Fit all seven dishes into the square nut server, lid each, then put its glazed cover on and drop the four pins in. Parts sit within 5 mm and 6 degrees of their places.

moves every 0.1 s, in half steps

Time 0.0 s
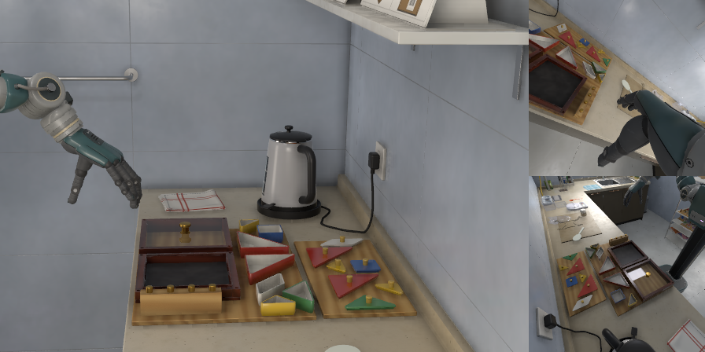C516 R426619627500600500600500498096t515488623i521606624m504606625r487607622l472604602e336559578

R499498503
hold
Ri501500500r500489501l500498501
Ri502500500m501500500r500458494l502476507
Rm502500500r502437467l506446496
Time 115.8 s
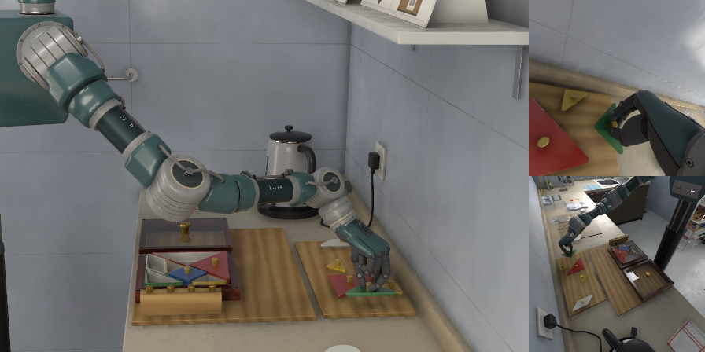C516 R556670652501600501591500459005t514535625i524556626m506555625r491540557l479540552e461611619

R461484505497476499500r499502499l500501499
R436482507497462499500
R418484512497452499500
R406486513497444499500
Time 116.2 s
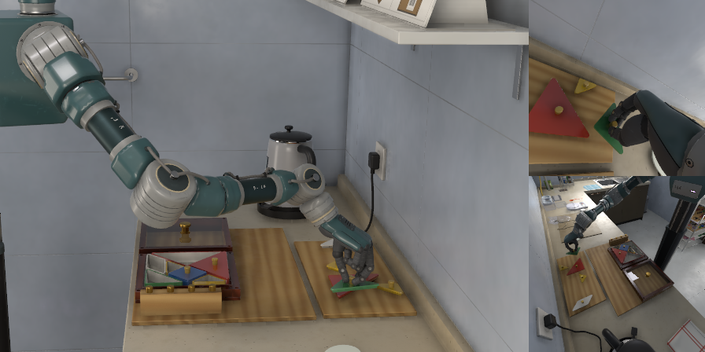C516 R545667653502600500598498482005t514535625i524556626m506555625r490542556l478541551e454610607

R402486515497442499500
R400488514497440499500
R398488515497438499500e463442422
R398488515497438499500e468434429
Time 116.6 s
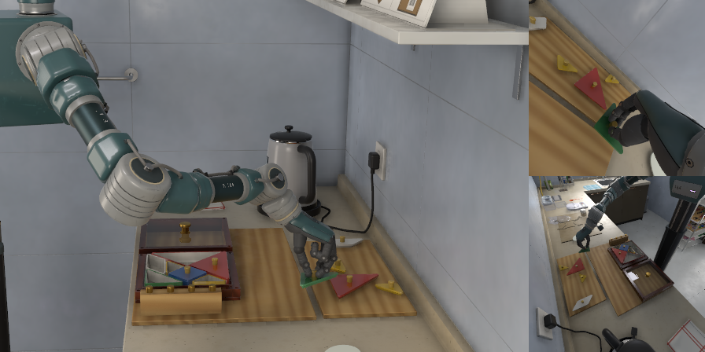C516 R526665656504600498597496524005t514535625i524556626m506555625r490542556l478541551e445602590

R400488514499440498500e474430437
R398490515499440498500
R400490514499440498500
R400490514499438498500
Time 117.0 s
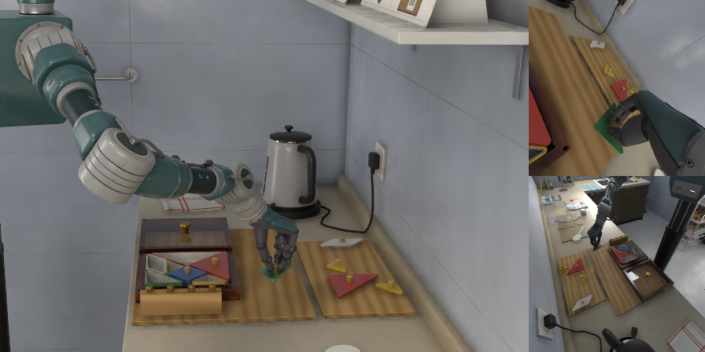C516 R506662658507600499579495561005t514535625i524556626m506555625r490542556l478541551e440588579

R400490514499438498500
R400490514501440497500
R400490514501440497500
R400490514501440497500
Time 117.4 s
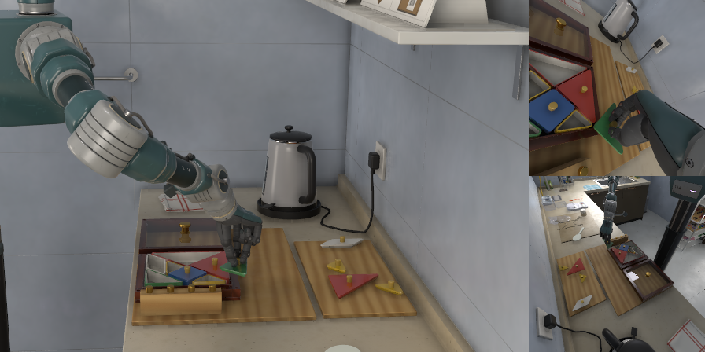C516 R485661661509600501546495589005t514535625i524556626m506555625r490542556l478541551e438576574

R400492514501438497500
R400494514502438499500
R400498516502440499500
R400506516502440499500
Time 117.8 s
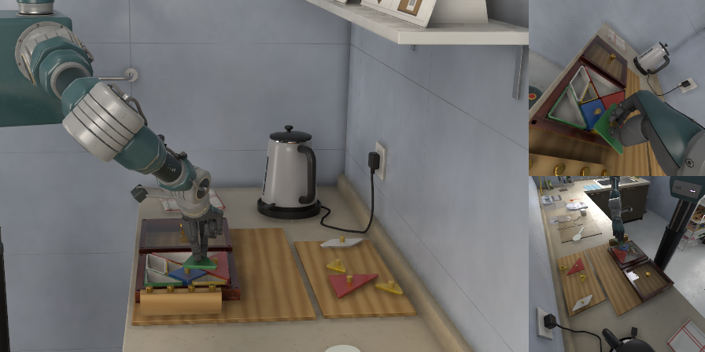C516 R466659663509599506505494600005t514535625i524556626m506555625r490542556l478541551e437570572

R404514514502442499500
R421518514502452499500
R442520511502464499500
R460518508502478499500
